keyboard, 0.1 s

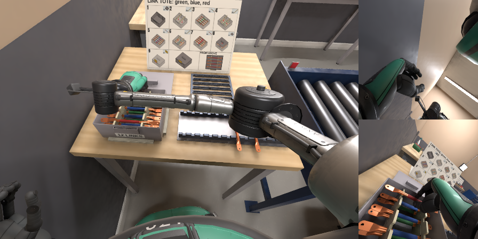R -153 395 409, 3 94 34, 15 -34 93, 0, tips 15 37 125, 17 57 126, 6 44 66, -9 40 58, -20 39 53. L -269 289 47, 33 -61 71, 89 46 -2, 21, tips 15 -29 124, 21 -64 126, 4 -65 125, -12 -65 122, -28 -67 110. Base. Head -10 49. Camera 482, 1 81 59, 100 -1 0

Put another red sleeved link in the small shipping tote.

R> f4
